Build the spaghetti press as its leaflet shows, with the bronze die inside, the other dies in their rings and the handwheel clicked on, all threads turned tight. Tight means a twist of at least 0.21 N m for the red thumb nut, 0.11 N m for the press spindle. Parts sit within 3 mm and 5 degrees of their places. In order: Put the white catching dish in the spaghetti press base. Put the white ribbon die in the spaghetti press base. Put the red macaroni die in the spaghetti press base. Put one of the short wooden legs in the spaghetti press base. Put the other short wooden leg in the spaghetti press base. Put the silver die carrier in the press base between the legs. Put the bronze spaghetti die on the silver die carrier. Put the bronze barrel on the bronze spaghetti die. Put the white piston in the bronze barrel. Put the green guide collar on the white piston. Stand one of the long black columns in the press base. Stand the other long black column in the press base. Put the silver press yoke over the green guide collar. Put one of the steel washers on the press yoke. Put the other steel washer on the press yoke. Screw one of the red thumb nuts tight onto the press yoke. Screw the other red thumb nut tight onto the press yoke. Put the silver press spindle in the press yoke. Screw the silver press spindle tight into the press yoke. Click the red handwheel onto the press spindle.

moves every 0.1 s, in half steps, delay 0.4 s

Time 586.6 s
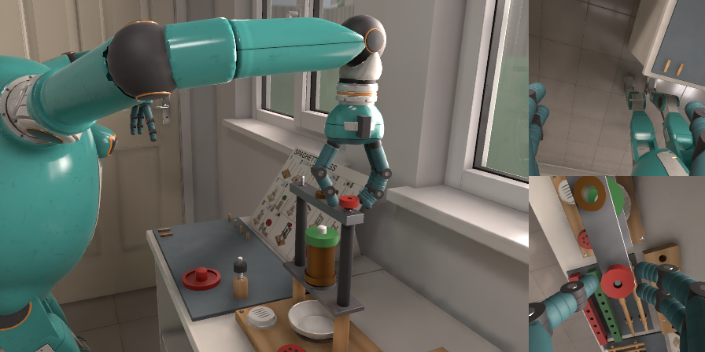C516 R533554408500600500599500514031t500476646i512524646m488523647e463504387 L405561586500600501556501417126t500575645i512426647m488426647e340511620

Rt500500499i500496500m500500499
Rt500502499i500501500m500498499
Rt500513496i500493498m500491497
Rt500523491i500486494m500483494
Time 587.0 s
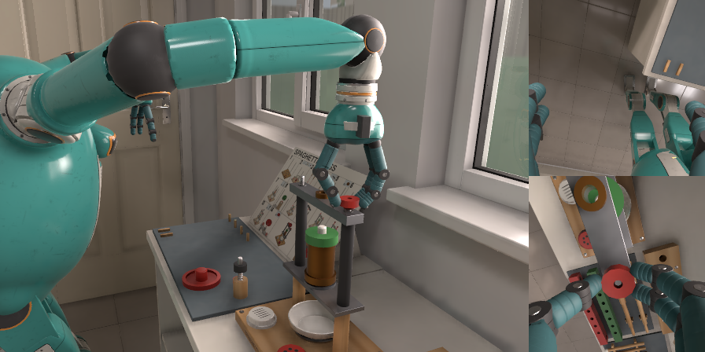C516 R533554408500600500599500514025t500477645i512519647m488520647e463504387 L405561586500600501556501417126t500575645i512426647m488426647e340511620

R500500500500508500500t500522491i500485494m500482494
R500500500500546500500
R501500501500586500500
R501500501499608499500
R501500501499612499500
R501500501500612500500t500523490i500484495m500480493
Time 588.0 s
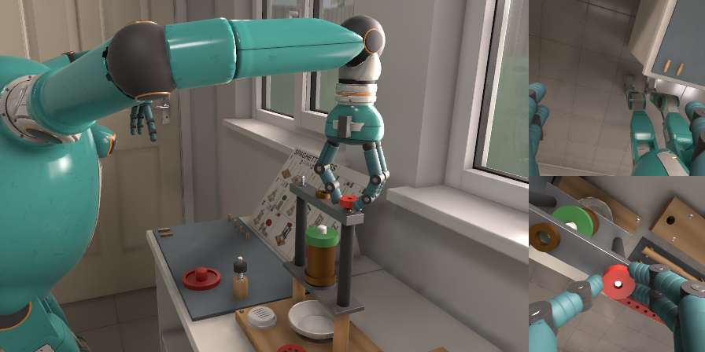C516 R533555409500600500562500421021t500480645i512517646m488519647e463504387 L405561586500600501556501417126t500575645i512426647m488426647e340511620

R503500500500614500500t500528486i500480492m500476490
R503500500499612499500
R503500500499612499500
R503498500500612500500
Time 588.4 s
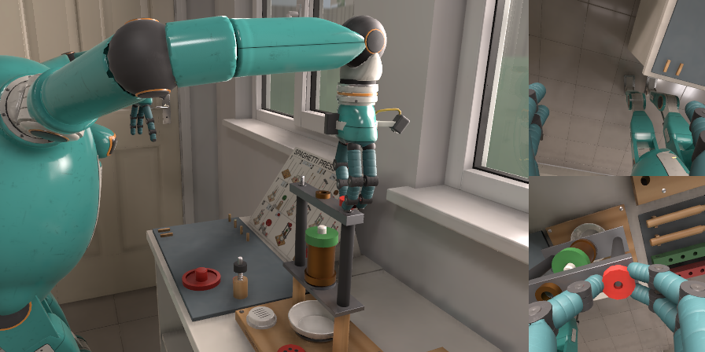C516 R533555409500600500494500400021t500480645i512517646m488519647e463504388 L405561586500600501556501417126t500575645i512426647m488426647e340511620

R503498500500612500500
R503500500500614500500
R503500500499614499500
R503498500499612499500
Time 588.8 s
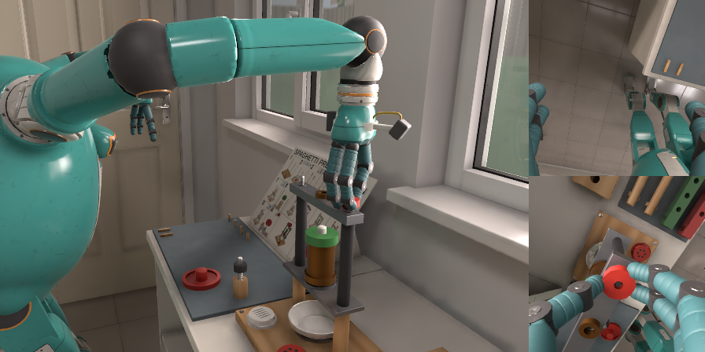C516 R534555408500600500423500436021t500481645i512517646m488519647e463504388 L405561586500600501556501417126t500575645i512426647m488426647e340511620

R503500500500610500500
R501500499500610500500
R501500499499612499500
R501500499499614499500
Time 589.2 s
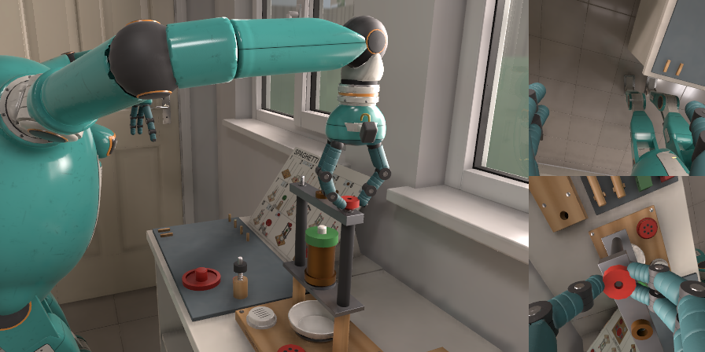C516 R534555408500600500401500515021t500481645i512518646m488519647e463504388 L405561586500600501556501417126t500575645i512426647m488426647e340511620

R501500499499614499500
R501500499500612500500
R500500500500612500500
R500500500497614500500
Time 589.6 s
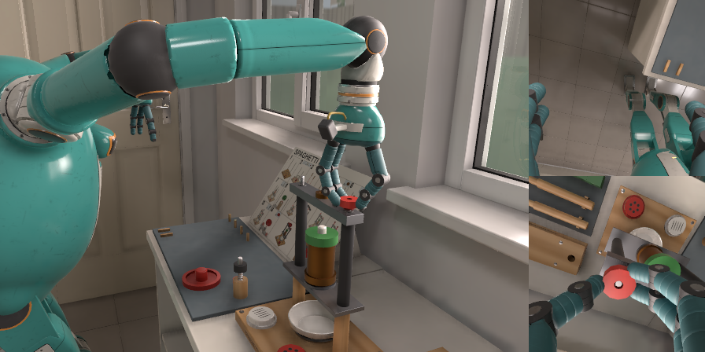C516 R533555408500600500452500588021t500481645i512518646m488519647e463504388 L405561586500600501556501417126t500575645i512426647m488426647e340511620

R500500500497614500500
R500500500499612499500
R500500500500604500500
R500500500500568500500
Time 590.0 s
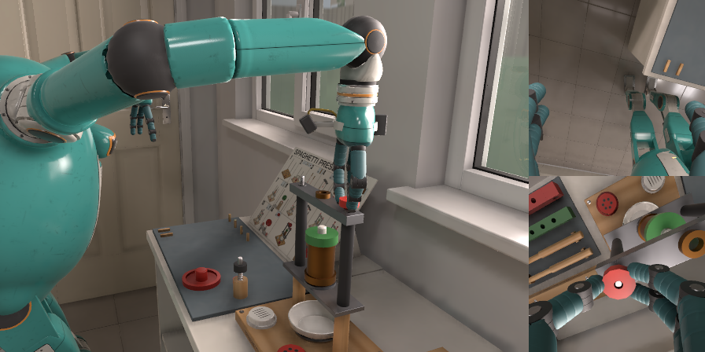C516 R533555408500600500523500597021t500481645i512518646m488519647e463504388 L405561586500600501556501417126t500575645i512426647m488426647e340511620

hold
Rt500522491i500484493m500480492
Rt500520492i500485494m500481493
R501500499t500517493i500488495m500484494
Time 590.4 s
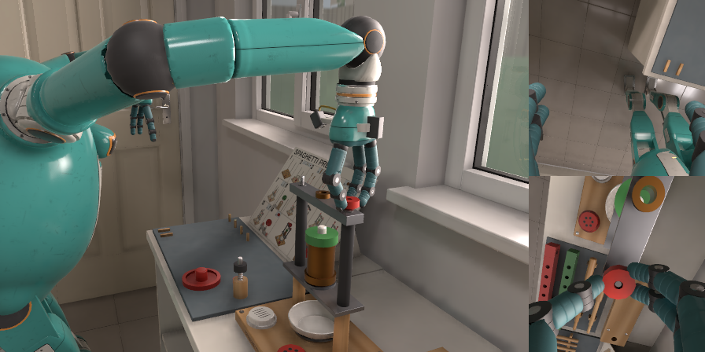C516 R533555408500600500581500559021t500481645i512517646m488519647e462504387 L405561586500600501556501417126t500575645i512426647m488426647e340511620

Rt500506498i500496499m500495499
R500502497500496500500t500500499i500501500m500501500
R499504496500486500500t500499500i500502500m500502500
R500506494499470501500t500498500i500503500m500503500
R502506496499438501500t500496500i500503500m500504500
R500504497501408501500t500494500i500506500m500506500
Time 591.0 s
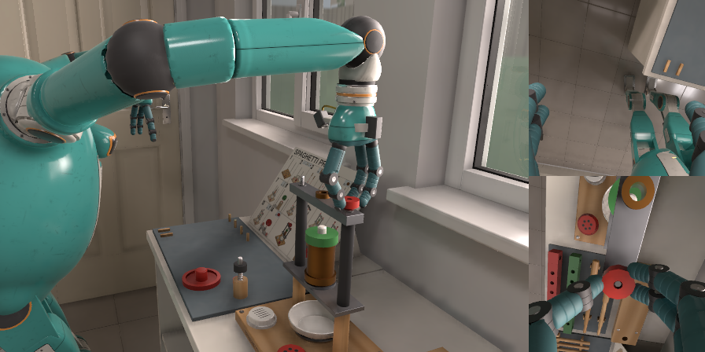C516 R533555408500600500580500560023t500479645i512518646m488520647e462504387 L405561586500600501556501417126t500575645i512426647m488426647e340511620

R501500499501396501500t500496500i500505500m500504500
R501500499500392500500i500505500
R501500501500390500500i500501500
R501500501500390500500
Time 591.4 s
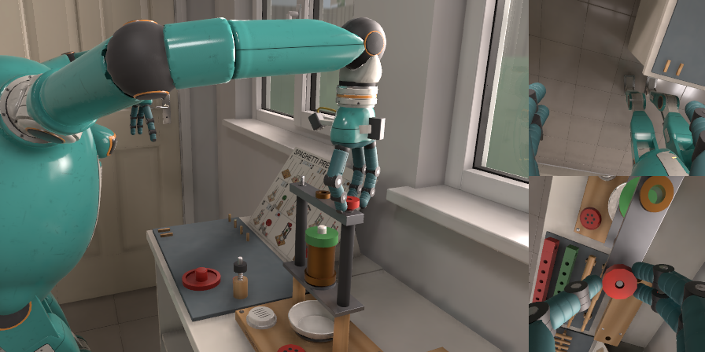C516 R533556407500600500556500583030t500476645i512523646m488524647e462504387 L405561586500600501556501417126t500575645i512426647m488426647e340511620

R501500501501390501500i500499500
R501500501501390501500
R501500501501390499500
R501500501501390499500
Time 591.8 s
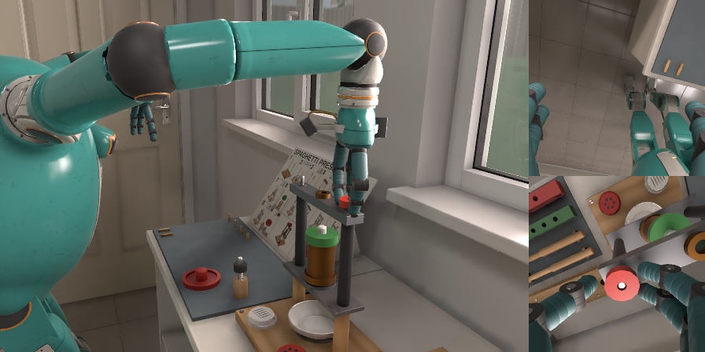C516 R533555407500600500479500598037t500473645i512528646m488527647e463505387 L405561586500600501556501417126t500575645i512426647m488426647e340511620

R501500501500390500500
R501500501500392500500
R500500503501390501500
R500500503501390501500
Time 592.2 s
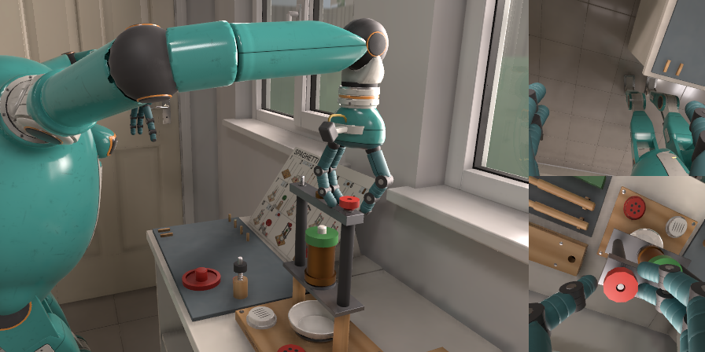C516 R534555408500600500410500543037t500473645i512527646m488527647e463505387 L405561586500600501556501417126t500575645i512426647m488426647e340511620

R499502501500390500500
R499500501500390500500
R499500501500390500500e497494500
R499500501501390501500
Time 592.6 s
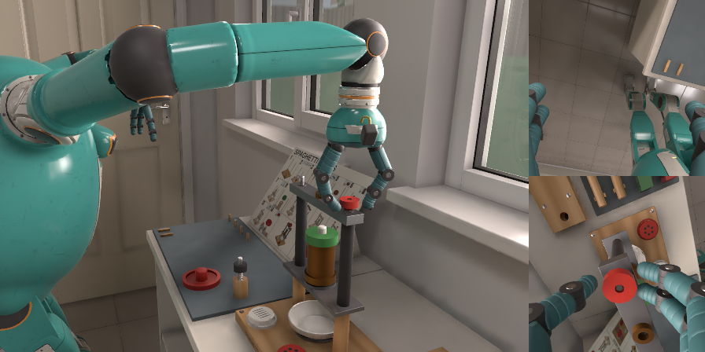C516 R534555408500600500403500475037t500473645i512527646m488527647e463506388 L405561586500600501556501417126t500575645i512426647m488426647e340511620

R497498500503390500500
R497500500503390500500
R499500499500392500500
R500500500500390500500
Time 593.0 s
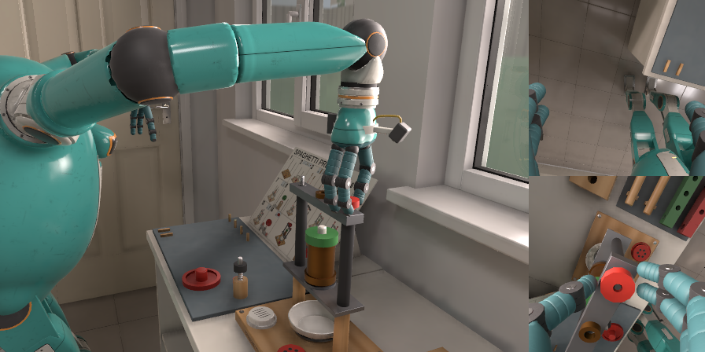C516 R533556408500600499452499412037t500473645i512527646m488527647e463505388 L405561586500600501556501417126t500575645i512426647m488426647e340511620

R500500500500390500500
R499500499501390501500
R499500499501390501500
R499502499503392500500
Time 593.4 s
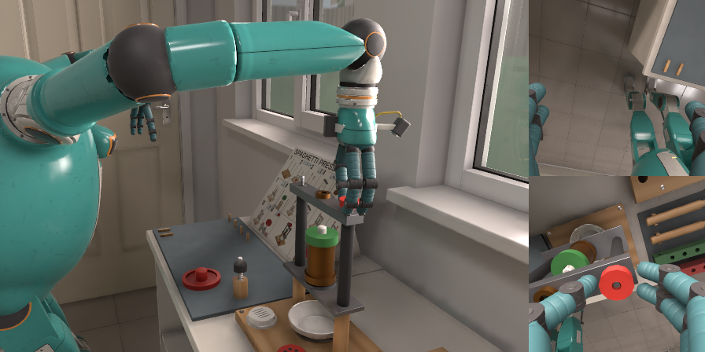C516 R533555408500600500540500408037t500473645i512527646m488527647e463505387 L405561586500600501556501417126t500575645i512426647m488426647e340511620

R499502499501392499500
R499500499500398500500
R499498499500434500500
R501500499
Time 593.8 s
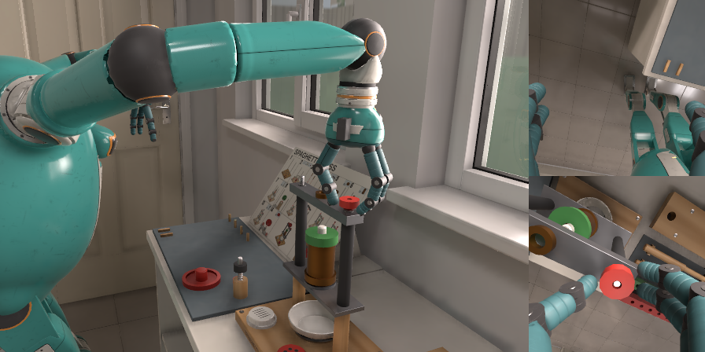C516 R533555408500600500590500457037t500473645i512527646m488527647e463505387 L405561586500600501556501417126t500575645i512426647m488426647e340511620

hold
R500500500500500500500
Rt500503500i500496500m500495499
Rt500504500i500495500m500494499
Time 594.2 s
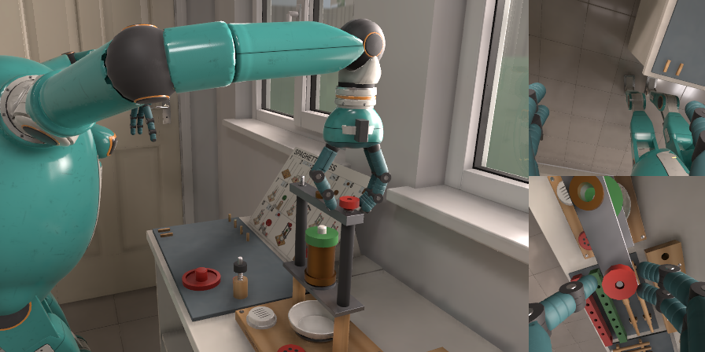C516 R533555408500600500599500514037t500473645i512527646m488527647e462505387 L405561586500600501556501417126t500575645i512426647m488426647e340511620

Rt500504500
Rt500504500i500495500m500496500
Rt500504500i500495500m500496500
Rt500504500i500501500m500496500
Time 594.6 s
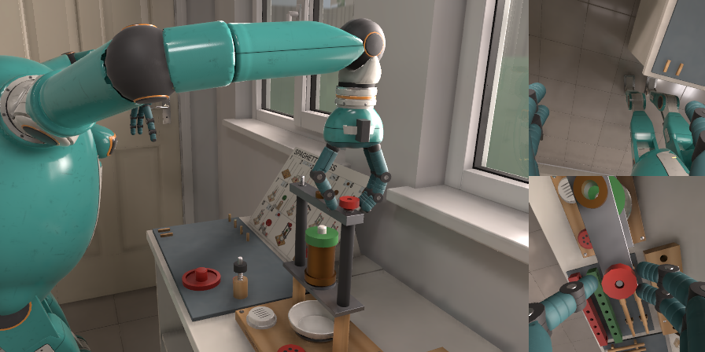C516 R533555408500600500599500514032t500475645i512524646m488523646e462505387 L405561586500600501556501417126t500575645i512426647m488426647e340511620

Rt500504500m500496500
Rt500505498i500494498m500497499
Rt500514494i500485496m500488496
Rt500519491i500482494m500484493
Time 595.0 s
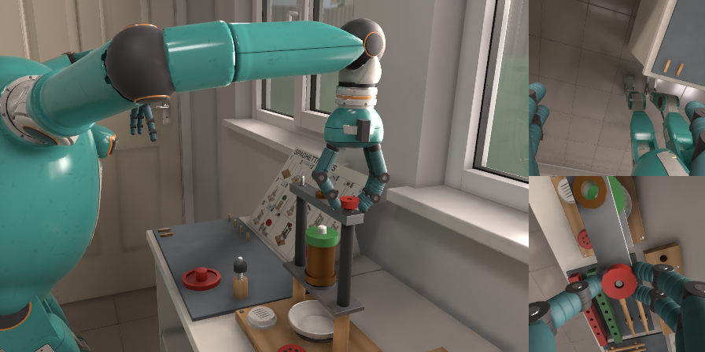C516 R533555408500600500599500514025t500480645i512523647m488519647e462505387 L405561586500600501556501417126t500575645i512426647m488426647e340511620

R500500500500508500500
R499500501500546500500t500519492
R500500503500588500500m500486495
R500500503499608501500
R503500503499612501500e501496504
R503500503499612499500
